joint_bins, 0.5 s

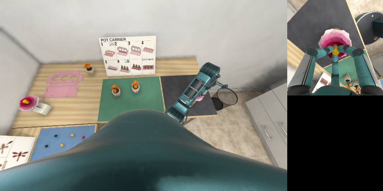R joints 42 31 97 -12 -90 -166, 438 -351 168, 0 0 -100, -50 87 0, 14, tips 0 -14 152, 14 8 152, -12 7 152. Torso joints 685. Base. Camera 93 0 778, 45 0 -89, -1 -100 0

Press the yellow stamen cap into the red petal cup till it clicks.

128 128 126 129 129 129 0 128 128 128 128 128 128 128 128 128 128 128 128 128
